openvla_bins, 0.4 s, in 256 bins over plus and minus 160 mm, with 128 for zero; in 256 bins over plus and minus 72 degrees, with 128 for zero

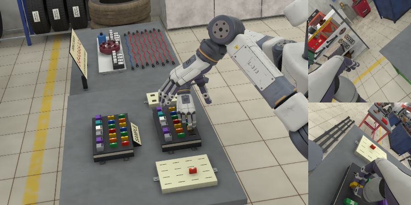R 159 99 1854, 9 89 45, 8 44 -89, 4, tips 15 38 124, 24 56 125, 7 57 125, -10 43 56, -22 42 51. L 84 -2 1128, 8 87 49, 100 -8 -2, 96, tips 15 12 123, 21 -106 124, 4 -106 125, -13 -107 122, -28 -104 102. Base. Camera 1922, -8 -87 -49

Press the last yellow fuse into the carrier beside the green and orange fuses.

129 135 133 128 128 128 0 131 144 118 127 119 123 127 121 123 128 128 128 128 128 128 128 128 128 128 128 128 255 128 128 128 128 128 128 128 128 128 128 128 128 128 128 128 128 128 128
